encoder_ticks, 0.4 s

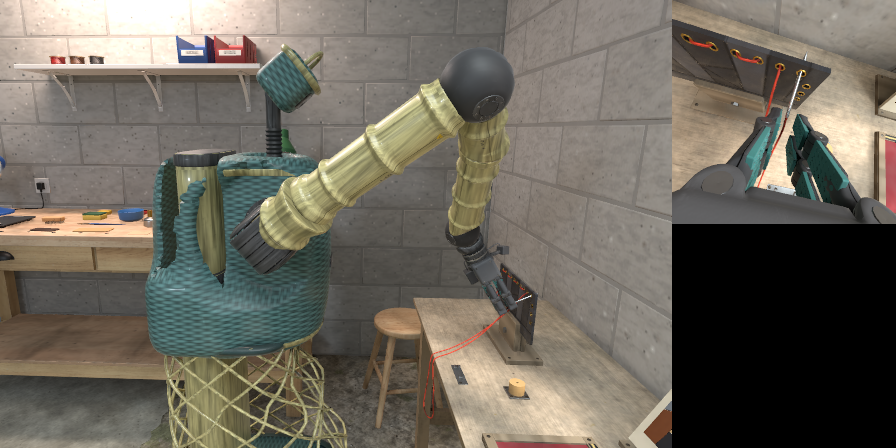R joints 132 22 42 129 -113 -51 -68, 662 -51 879, 53 -1 -85, -2 -100 0, 18. Torso joints 545. Base. Camera 260 -1124 1326, -4 98 -22, 100 4 0
3546,2302,2522,3510,757,1473,1272,18,545,0,0,2048

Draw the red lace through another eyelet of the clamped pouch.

3543,2301,2523,3509,757,1470,1283,2,545,0,0,2048
